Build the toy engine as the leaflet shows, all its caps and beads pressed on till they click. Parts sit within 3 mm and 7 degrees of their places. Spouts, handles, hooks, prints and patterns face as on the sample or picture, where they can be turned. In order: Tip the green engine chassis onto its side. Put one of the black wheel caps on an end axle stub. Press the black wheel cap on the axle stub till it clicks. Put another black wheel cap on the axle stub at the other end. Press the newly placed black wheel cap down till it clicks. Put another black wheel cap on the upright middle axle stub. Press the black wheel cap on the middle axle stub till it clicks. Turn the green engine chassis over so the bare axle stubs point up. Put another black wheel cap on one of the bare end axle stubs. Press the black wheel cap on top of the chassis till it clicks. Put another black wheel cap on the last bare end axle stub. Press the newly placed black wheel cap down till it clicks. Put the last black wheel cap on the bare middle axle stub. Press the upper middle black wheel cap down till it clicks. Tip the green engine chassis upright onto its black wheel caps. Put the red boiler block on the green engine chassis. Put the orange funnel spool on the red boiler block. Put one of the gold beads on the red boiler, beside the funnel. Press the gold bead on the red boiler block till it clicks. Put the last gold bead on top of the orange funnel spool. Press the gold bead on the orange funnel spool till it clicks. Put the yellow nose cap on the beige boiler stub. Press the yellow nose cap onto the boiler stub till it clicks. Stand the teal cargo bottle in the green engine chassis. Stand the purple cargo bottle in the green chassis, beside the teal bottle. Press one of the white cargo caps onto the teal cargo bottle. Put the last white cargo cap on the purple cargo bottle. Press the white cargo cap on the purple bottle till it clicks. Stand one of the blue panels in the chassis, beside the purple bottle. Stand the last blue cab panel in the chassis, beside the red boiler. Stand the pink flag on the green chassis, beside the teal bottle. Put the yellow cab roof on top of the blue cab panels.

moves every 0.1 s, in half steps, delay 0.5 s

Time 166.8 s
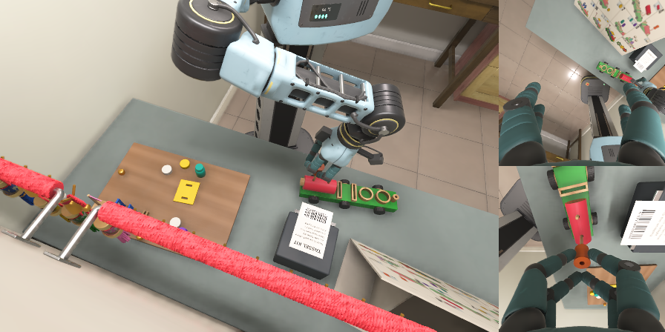C559 R543639332474596509467499406015t519485631i519516631m481505628r481494628e486563341 L631550321500600500403500476112t519566631i519434631m481434631r481566631e630524393

R499512503
R498526501
R498536501
R501540502
R501534502
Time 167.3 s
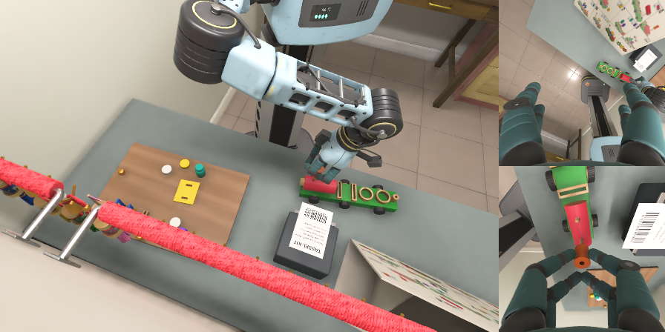C559 R543640332474596509467499406015t519485631i519516631m481505628r481494628e486563341 L631550322500600500403500476112t519566631i519434631m481434631r481566631e630524393

R501526502
hold
hold
hold
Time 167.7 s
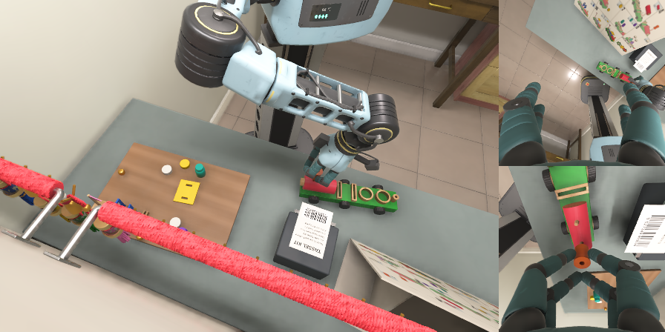C559 R543645332474596509467499406015t519485631i519516631m481505628r481494628e487566341 L631550322500600500403500476112t519566631i519434631m481434631r481566631e630524393

hold
R498500501t500506498i500490496m500496498r500504498
Rt500499500i500499500m500501500r500501500
Rt500498500i500502500m500502500r500498500
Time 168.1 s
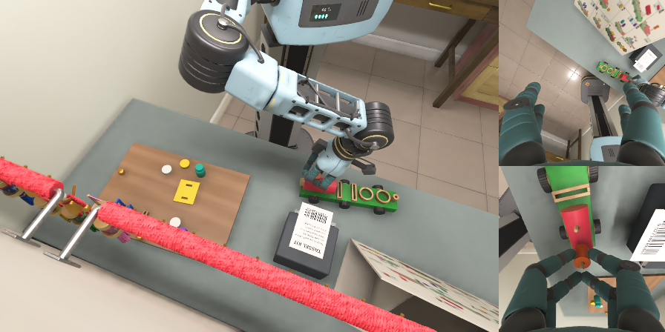C559 R543648332474596509467499406015t519485631i519516631m481505628r481494628e487568341 L631550322500600500403500476112t519566631i519434631m481434631r481566631e630524393

Rt500496500i500504500m500504500r500496500
Rt500493500i500508500m500511501r500489501
R499500503t500492500i500508500m500513502r500488502
Rt500496500i500504500m500512503r500488503
Rm500508502
Rm500505501r500495501
Rm500503501
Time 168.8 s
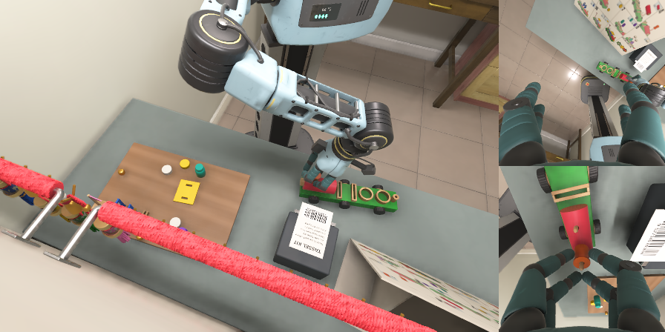C559 R543648332474596509467499406021t519481631i519519631m481508628r481491628e487568341 L631550322500600500403500476112t519566631i519434631m481434631r481566631e630524393

R499496503
hold
R500482504e498488501
R497460508498496501500e493474503
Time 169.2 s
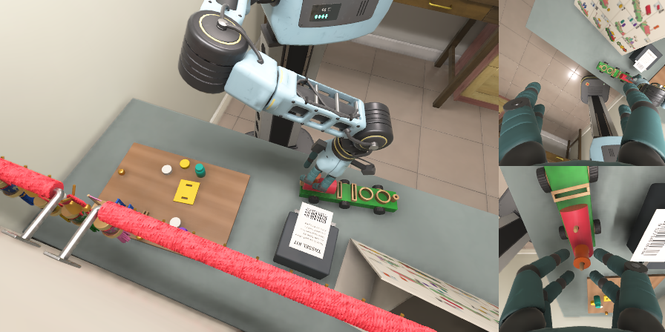C559 R543648332474596509467499406032t519476631i519524631m481521630r481479631e487568341 L631550322500600500403500476112t519566631i519434631m481434631r481566631e630524393

R482446509498486501500t500501500i500497499m500497499r500502500e479466506
R457446506497472503500t500505499i500491498m500491498r500508499e463464510
R430458498497454508500t500501500i500497499m500497499r500502500
R411476488494438513500t500505499i500491498m500491498r500508498
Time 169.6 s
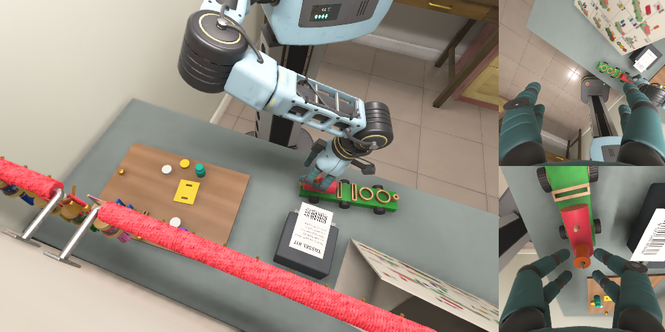C559 R543648332474596509467499406032t519476631i519524631m481523631r481477631e487567341 L631550321500600500403500476112t519566631i519434631m481434631r481566631e630524393

R398490480494428517500t500501500i500499500m500499500r500501500
R387498476495420519500t500505499i500493498m500493498r500507498
R380502474495418519500t500499501i500504502m500504502r500496502e411488537
R375504472495416519500t500499501
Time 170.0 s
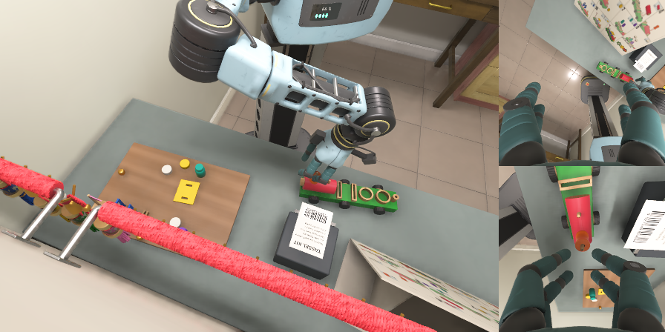C559 R538640333472596503479497402024t519479630i519519630m481518630r481481630e482562342 L631550322500600500403500476112t519566631i519434631m481434631r481566631e630523393

R374506470495416519500i500505502r500495502e384518561
R373506468495416519500e372542579
R375506466494418522500r500499500e373558593
R375506466494420528500m500501500e387556601
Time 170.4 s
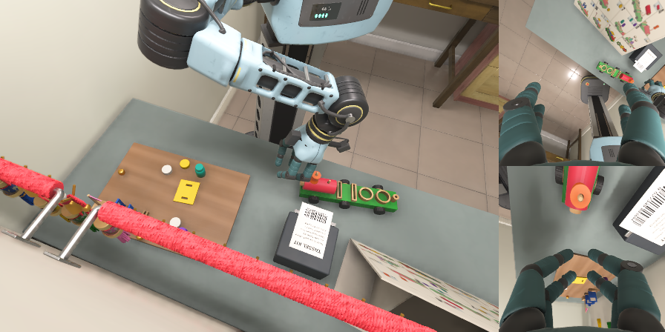C559 R521639329466593487520494402017t519482630i519515629m481515629r481485629e469559346 L631550321500600500403500476112t519566631i519434631m481434631r481566631e630524393

R378506462493424537500e406554600
R379506460494428543500e424546597
R382506457494430550500e440540597
R381506455494430554500
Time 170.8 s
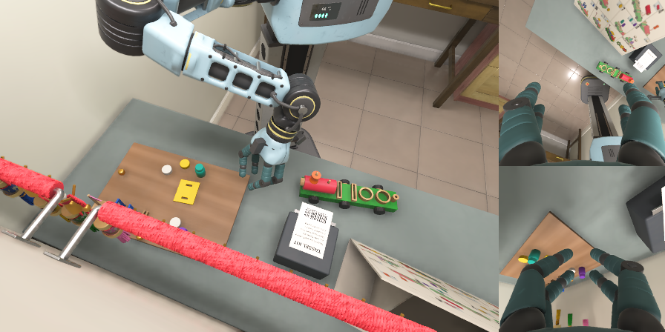C559 R502640323468590469562495421024t519480631i519520631m481519631r481480631e450564358 L631550322500600500403500476112t519566631i519434631m481434631r481566631e630524393

R382506452494430554500
R382506452494432554500
R382506452494432554500
R387506454492432555500
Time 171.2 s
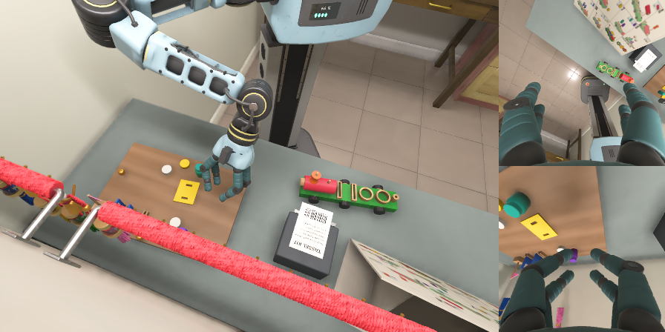C559 R483641316466582453587509452024t519480631i519520631m481520631r481480631e436571374 L631550322500600500403500476112t519566631i519434631m481434631r481566631e630524393

R395508458492436550500
R405512462494446543500
R425520467500456528500
R445532470509464507500
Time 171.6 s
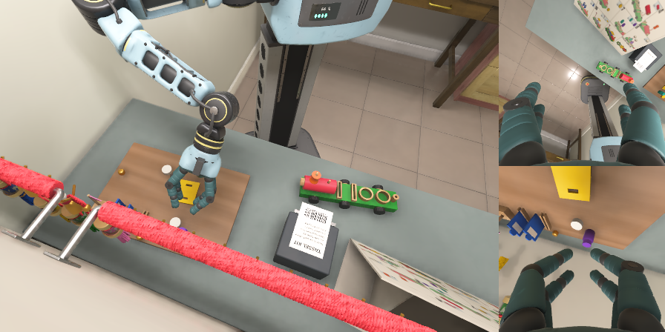C559 R465642307466571438593533486024t519480631i519520631m481520631r481480631e430576389 L630550322500600500403500476112t519566631i519434631m481434631r481566631e630524393

R463536472516470492500
R473538474520474481500
R483528479516480481500
hold
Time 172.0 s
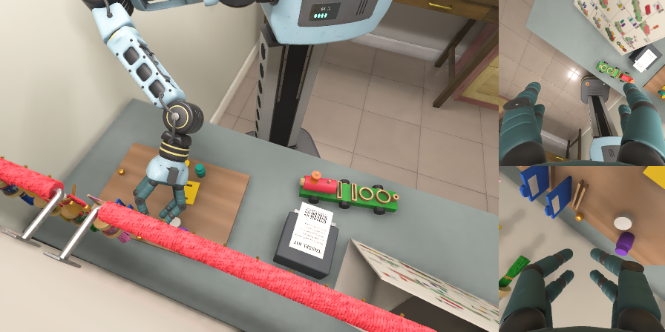C559 R450644300472561426583554513024t519480631i519520631m481520631r481480631e427577399 L630550322500600500403500476112t519566631i519434631m481434631r481566631e630524393

hold
hold
hold
hold
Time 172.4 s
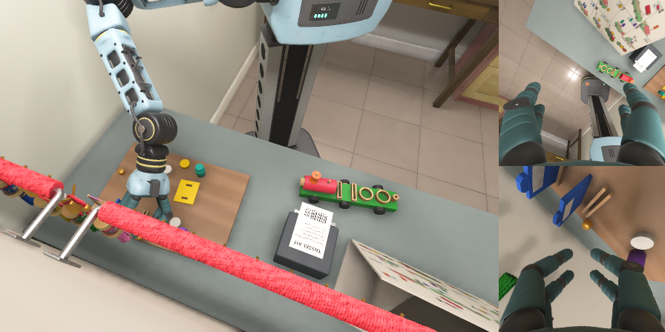C559 R445650296487570430583547531024t519480631i519520631m481520631r481480631e427576398 L630550321500600500403500476112t519566631i519434631m481434631r481566631e630524393

hold
hold
hold
hold
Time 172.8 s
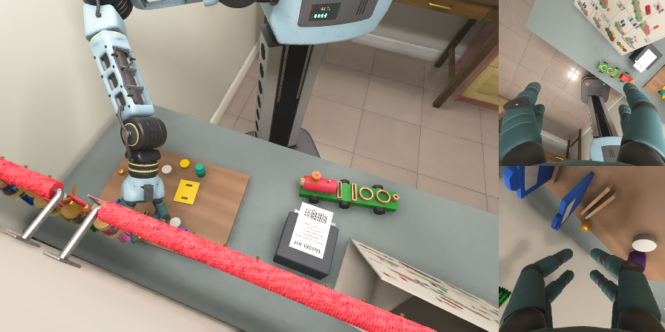C559 R444651295491571430584544533024t519480631i519520631m481520631r481480631e427576398 L630550321500600500403500476112t519566631i519434631m481434631r481566631e630524393

R501496504
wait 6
R497508497507498495500
R491516493515496490500
R485522489520496486500
R484522487521496483500
R484520491519500477500
R483518496514504471500
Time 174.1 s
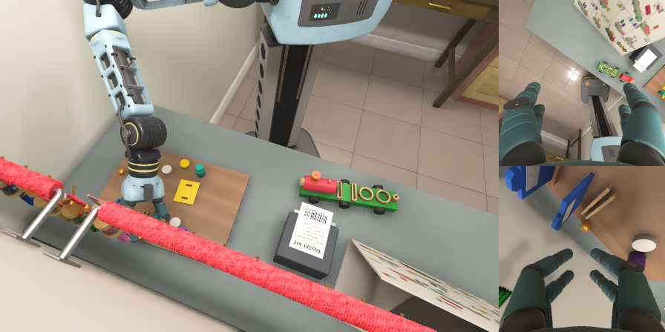C559 R444651295491572431584543534024t519480631i519520631m481520631r481480631e427575398 L630550322500600500403500476112t519566631i519434631m481434631r481566631e630524393

R481516501510508466500
R480516504509512464500
R486518501507516463500
R489518500506520465500
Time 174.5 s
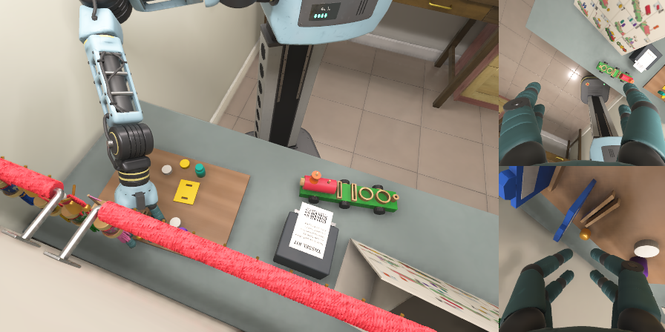C559 R442655293499579439586531539024t519480631i519520631m481520631r481480631e428575393 L630550321500600500403500476112t519566631i519434631m481434631r481566631e630524393

R496518500505522468500
R498516501504520473500t500505500i500495500m500494500r500505500
R498510501503514480500
R499506503503510486500t500505500i500495500m500494500r500505500
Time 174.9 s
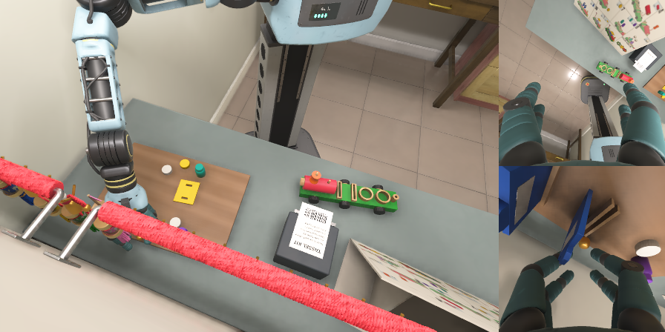C559 R439658294511582444593512536024t519480631i519520631m481520631r481480631e429575391 L630550322500600500403500476112t519566631i519434631m481434631r481566631e630524393

Rt500505500i500495500m500494500r500505500
Rt500501500i500497500m500494500r500505500
Ri500500499m500494500r500505500
Rt500499500m500494500r500505500
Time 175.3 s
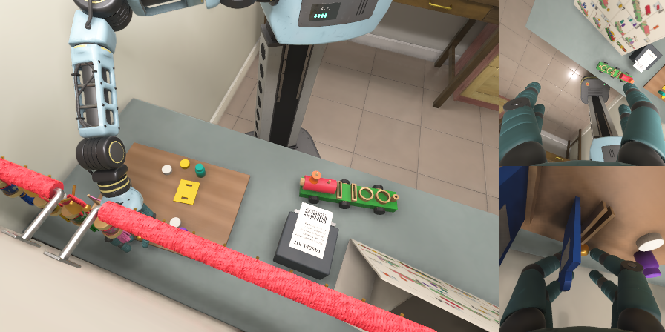C559 R438661293518581444597496526018t519483631i519517631m481517631r481483631e429576389 L630550321500600500403500476112t519566631i519434631m481434631r481566631e630524393

Rm500494500r500505500
Rr500505500
Rt500501499m500499499
Rt500506498i500493498m500493496r500507496
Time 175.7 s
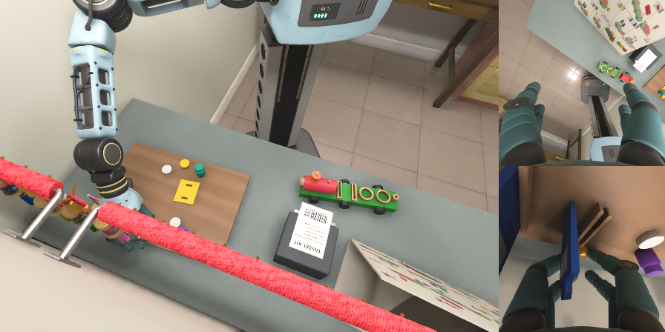C559 R438662293519581445597493524014t519485631i519515632m481510631r481488631e430576389 L631550322500600500403500476112t519566631i519434631m481434631r481566631e630524393

R503498501499498503500t500510496i500487495m500487493r500512493
R503494501498494507500i500486495m500486493r500513493
R503488503497490514500t500509497i500486495m500486493
R504478505495482526500
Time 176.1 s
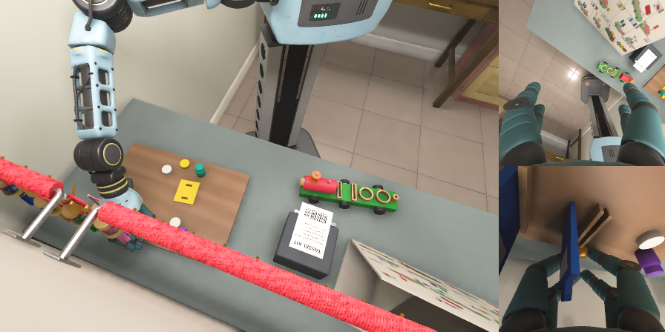C559 R438662293519581445597493523015t519484631i519516631m481506632r481492632e430576389 L630550321500600500403500476112t519566631i519434631m481434631r481566631e630524393

R506474504494478533500m500486493r500513494
R510472503491478538500i500485494r500513493
R516476502491482538500t500509496m500485492r500514493
R520476501489486539500
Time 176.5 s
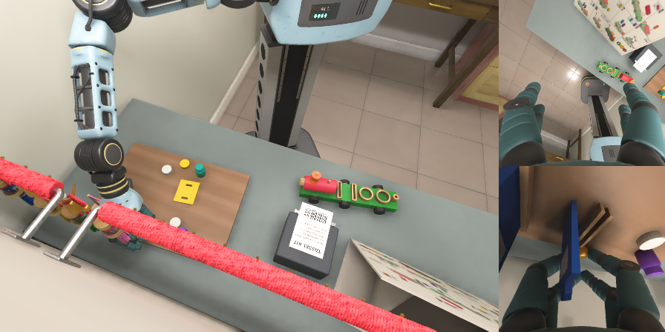C559 R438661293518581445596496526011t519487630i519514630m481505630r481494630e429576389 L630550321500600500403500476112t519566631i519434631m481434631r481566631e630524393

R522476500489488537500i500484493
R523474504485494532500m500484492r500515492
R523474508482498526500t500510496
R521472515478502521500i500483492m500484491
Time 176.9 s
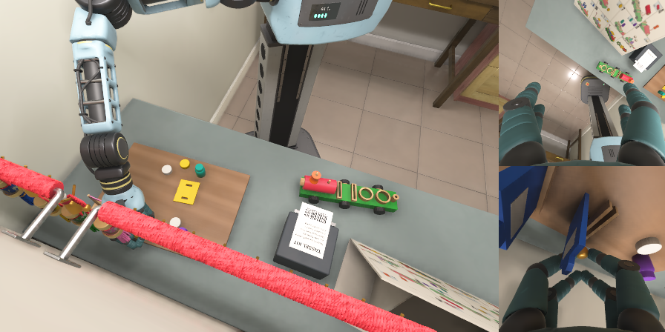C559 R439658294510582443592514537011t519487631i519514631m481505630r481494630e429575392 L630550322500600500403500476112t519566631i519434631m481434631r481566631e630524393

R522472517478506520500r500516492
R523466521476510520500i500482492m500483490r500516491
R522462523476516520500r500517491
R523458525475520523500t500511496
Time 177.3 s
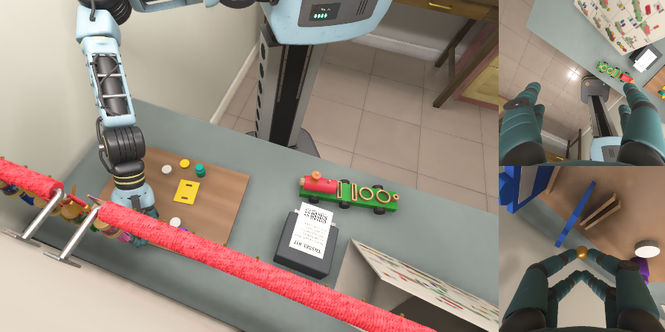C559 R442655294498579438586533539011t519487630i519514631m481504630r481494630e428575394 L631550321500600500403500476112t519566631i519434631m481434631r481566631e630524393

R524456527477522522500
R537458533481516516500
R555464536490508508500
R590472537506490498500
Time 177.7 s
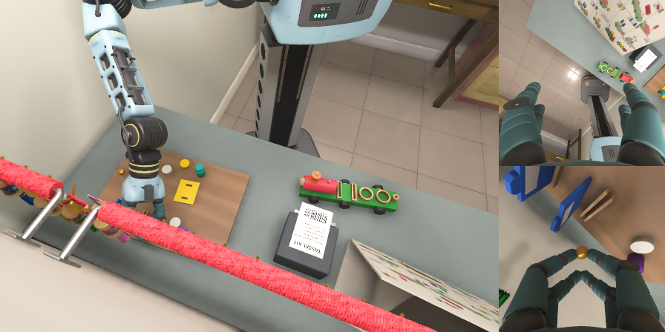C559 R445650297486570430583547530011t519487630i519514630m481504630r481494630e427575398 L630550322500600500403500476112t519566631i519434631m481434631r481566631e630524393

R624476535521472487500e501502497
R649478534529460482500
R663478532531454481500
R672478533533454480500
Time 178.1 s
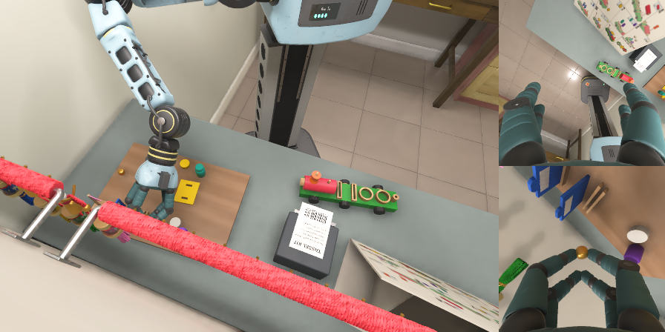C559 R450644301473561425580557517011t519487630i519514630m481504630r481494630e427575399 L630550321500600500403500476112t519566631i519434631m481434631r481566631e630524393

R674478532533454480500
R673480535533454480500
R672480537531454479500
R673480541528454478500
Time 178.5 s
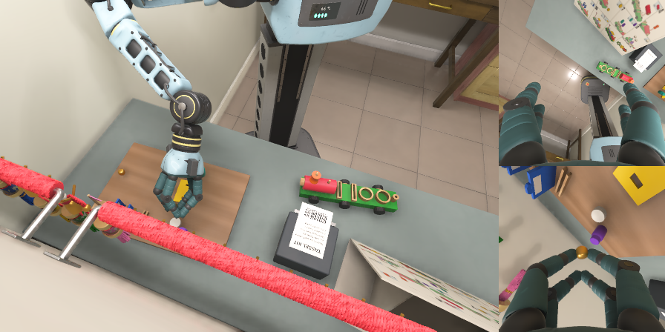C559 R471640306490571430580548537011t519487630i519514630m481504630r481494630e427575397 L630550322500600500403500476112t519566631i519434631m481434631r481566631e630524393

R672480544525454475500e541490408
R672480548524454473500e549488405
R670480549522454474500e558486406
R670480549522454474500e566488407
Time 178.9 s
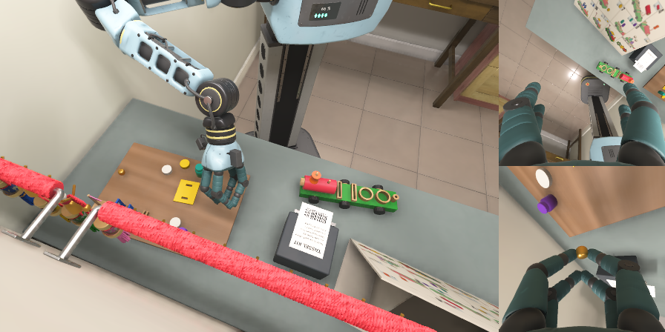C559 R498638311512582444572532562011t519487630i519514630m481504630r481494630e431574385 L630550321500600500403500476112t519566631i519434631m481434631r481566631e630524393

R668484550522454474500e575492408
R658504547522456474500e581500412
R642528543520460475500e582518425
R603548532514472481500e564524445
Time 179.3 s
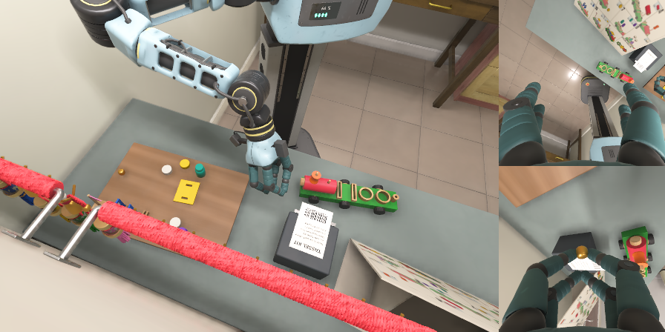C559 R525635318535585460558514580011t519487630i519514630m481504630r481494630e438573371 L631550322500600500403500476112t519566631i519434631m481434631r481566631e630523393

R564556520
R530544512i500481491
hold
R503510503
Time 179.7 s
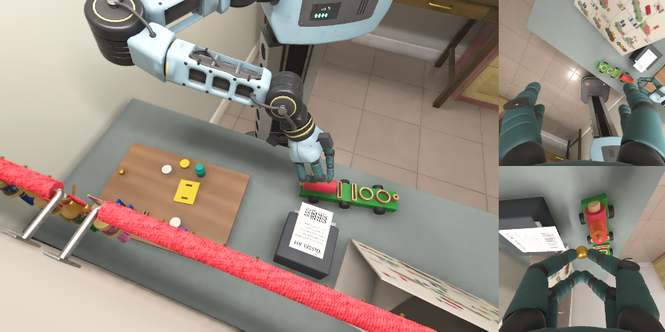C559 R550635326552583480538498593011t519487630i519514630m481504630r481494630e450572357 L631550321500600500403500476112t519566631i519434631m481434631r481566631e630523393

R501504502
hold
hold
hold
